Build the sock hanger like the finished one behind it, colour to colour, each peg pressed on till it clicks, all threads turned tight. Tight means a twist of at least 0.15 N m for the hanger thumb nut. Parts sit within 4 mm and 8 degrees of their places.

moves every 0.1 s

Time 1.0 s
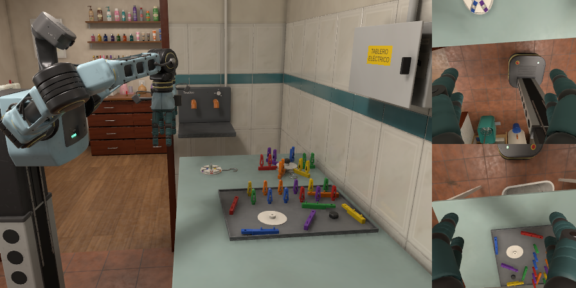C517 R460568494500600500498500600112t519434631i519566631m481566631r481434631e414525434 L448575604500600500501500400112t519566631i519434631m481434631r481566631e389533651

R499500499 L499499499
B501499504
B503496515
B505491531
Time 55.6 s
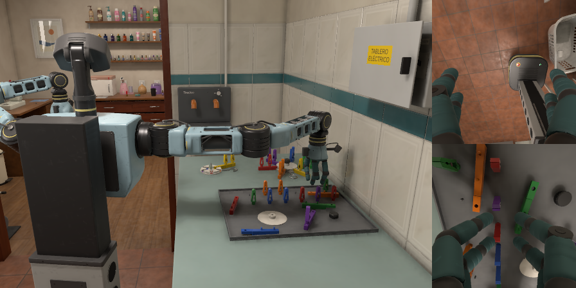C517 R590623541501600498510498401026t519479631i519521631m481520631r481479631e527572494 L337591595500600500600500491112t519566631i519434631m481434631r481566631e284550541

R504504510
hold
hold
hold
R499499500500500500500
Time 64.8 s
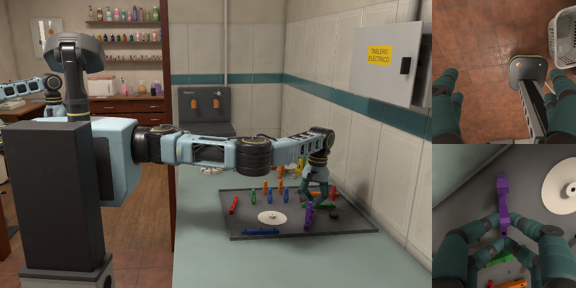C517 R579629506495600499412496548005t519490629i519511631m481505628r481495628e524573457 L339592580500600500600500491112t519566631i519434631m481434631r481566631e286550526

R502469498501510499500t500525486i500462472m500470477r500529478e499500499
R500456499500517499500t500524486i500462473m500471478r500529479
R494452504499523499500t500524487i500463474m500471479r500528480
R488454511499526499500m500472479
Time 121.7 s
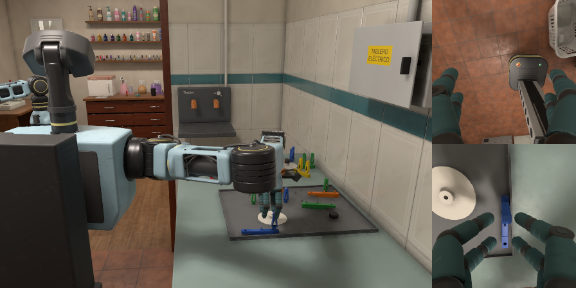C517 R539625485499600497504497400025t519480631i519521631m481519631r481481631e519565413 L341591548500600500600500491112t519566631i519434631m481434631r481566631e289549494

R500468500r500498500
R502471504
R503476511r500499500e508503512
R508485522500499500500
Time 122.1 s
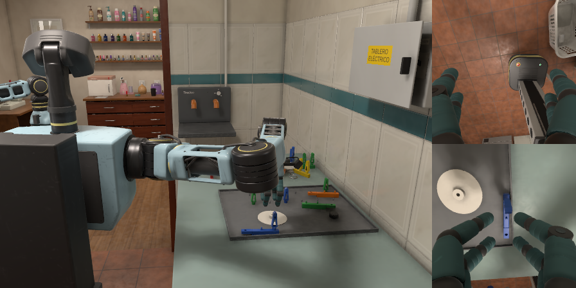C517 R540617486499600497504497400025t519480631i519521631m481520631r481480631e519564414 L341591548500600500600500491112t519566631i519434631m481434631r481566631e289549494

R511492534
R516497548501498500500
R520500558501497500500
R522501566
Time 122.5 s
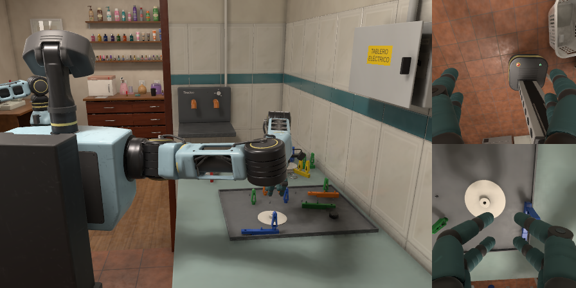C517 R545615499498600497506497400025t519480631i519521631m481520631r481480631e527566427 L341591548500600500600500491112t519566631i519434631m481434631r481566631e289550494

R523501569502497499500
R523501570502497499500
R522501569502497499500
R519501562502497499500
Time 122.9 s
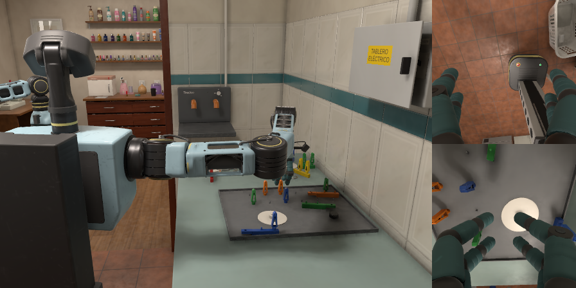C517 R555615525498600498510498400025t519480631i519520631m481520631r481480631e532571451 L342591548500600500600500491112t519566631i519434631m481434631r481566631e289550494

R517502553
R512505540502498499500e493506547
R509508528e493502532
R505512515
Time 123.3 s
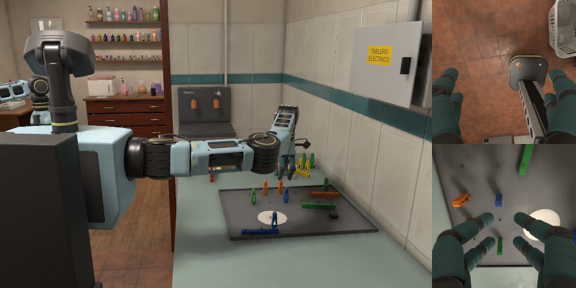C517 R559617538497600499511499401025t519480631i519520631m481520631r481480631e530574468 L342591548500600500600500491112t519566631i519434631m481434631r481566631e288549494

R503514507
R501515501
R500513500
R499509499
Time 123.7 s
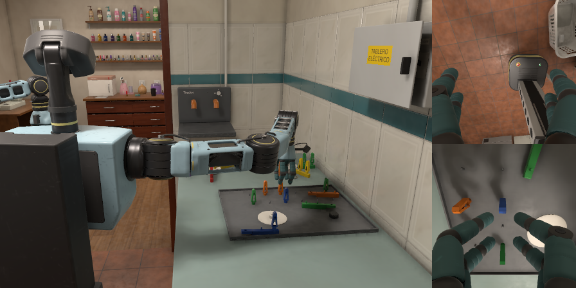C517 R560622539498600500512500401025t519480631i519520631m481520631r481480631e530575470 L342591548500600500600500491112t519566631i519434631m481434631r481566631e288550494

hold
hold
hold
hold
R498505499500499499500
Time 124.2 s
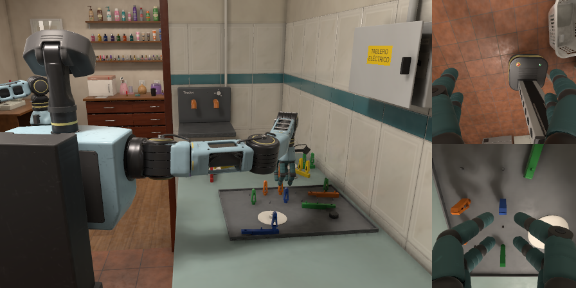C517 R560623539498600500512500401025t519480631i519520631m481520631r481480631e530575469 L342591548500600500600500491112t519566631i519434631m481434631r481566631e288550494

R497511499
R497519499500499498500
R497523500t500506500i500495500m500496500r500504500
R497522499
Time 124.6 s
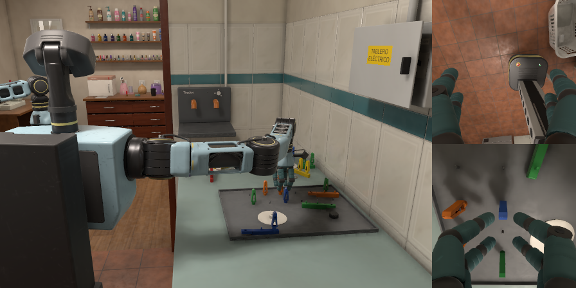C517 R559629539500600499513499401020t519482631i519518631m481519631r481481631e530576469 L342591548500600500600500491112t519566631i519434631m481434631r481566631e288550494

R498517499t500506500i500495500m500496500r500504500
R499510499t500506500i500495500m500496500r500504500
Rt500505500i500495500m500496500r500504500
R499501499i500495500m500496500r500504500
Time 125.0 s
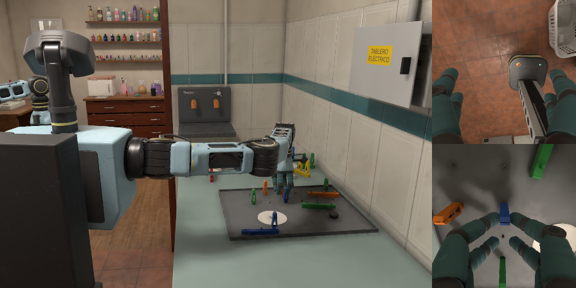C517 R559633539500600500513500401010t519488632i519514631m481514631r481486631e530577468 L342591548500600500600500491112t519566631i519434631m481434631r481566631e288550494

Rt500500499i500500499m500496500r500504500
Rt500506498i500493497m500495498r500505498
Rt500516493i500479490m500482491r500518491
Rt500523487i500467480m500471481r500529481
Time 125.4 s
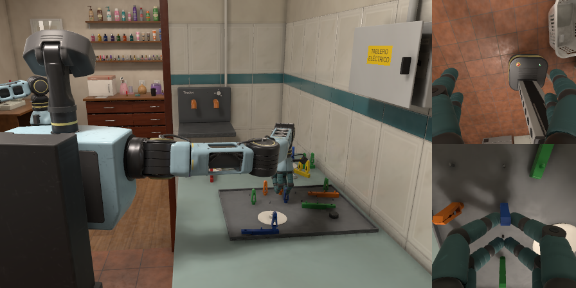C517 R559633539500600500513500401006t519491631i519513631m481506628r481494628e530577468 L342591548500600500600500491112t519566631i519434631m481434631r481566631e288550494

Rt500525485i500463475m500471480r500529480
Rt500523486i500464476m500474482r500526482
Ri500463475
Ri500462475m500474482r500526482
hold
R499497499
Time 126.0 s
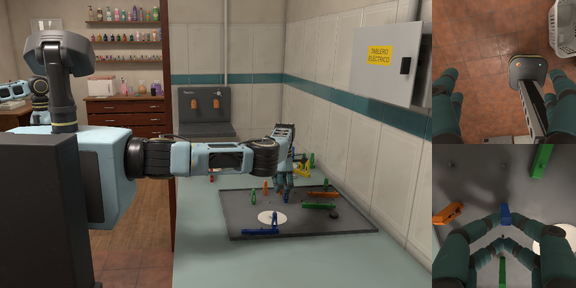C517 R559633539500600500513500401005t519492630i519513631m481505627r481495627e530577468 L342591548500600500600500491112t519566631i519434631m481434631r481566631e288550494

R499494499
R499486499500501499500
R499476499500502499500
R498464498500503500500
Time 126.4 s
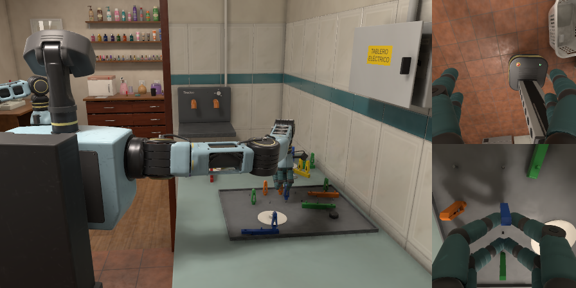C517 R559628539501600499511499401005t519492630i519513631m481505627r481495627e530576468 L342591548500600500600500491112t519566631i519434631m481434631r481566631e288550494

R497455496501505500500
R493452488500506500500
R489455477500506500500
R484464463500505500500
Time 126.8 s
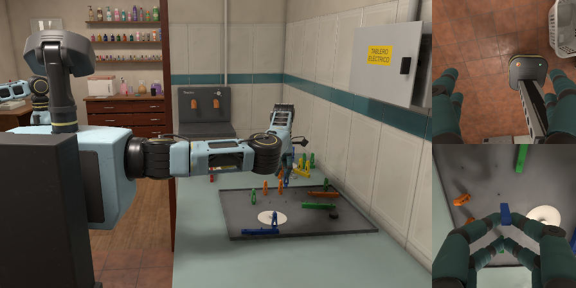C517 R557613535501600500505500400005t519492630i519513631m481505627r481495627e531573465 L342591548500600500600500491112t519566631i519434631m481434631r481566631e288550494

R478476449500504500500
R474486438
R471494430
R469498427e491488427
